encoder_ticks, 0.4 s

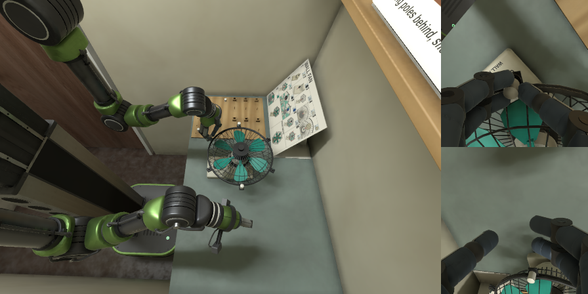R joints -11 -3 125 -14 -65 -158, 544 -158 236, 34 7 -94, -93 18 -32, 30, tips 0 -24 146, 12 23 147, -12 23 147. L joints -8 -5 124 -25 -94 -136, 446 201 180, -4 -9 -100, 73 67 -9, 4, tips 0 11 146, 12 -9 147, -12 -11 147. Torso joints 708. Base. Camera 498 -269 877, -1 51 -86, 100 3 0
1927,2012,3474,1887,1314,251,30,0,-24,146,12,23,147,-12,23,147,1952,1996,3461,1761,980,504,4,0,11,146,12,-9,147,-12,-11,147,708,0,0,2048

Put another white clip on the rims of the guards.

1927,2012,3474,1887,1314,251,30,0,-24,146,12,23,147,-12,23,147,1952,1995,3461,1761,980,505,6,0,13,146,12,-11,147,-12,-13,147,708,0,0,2048
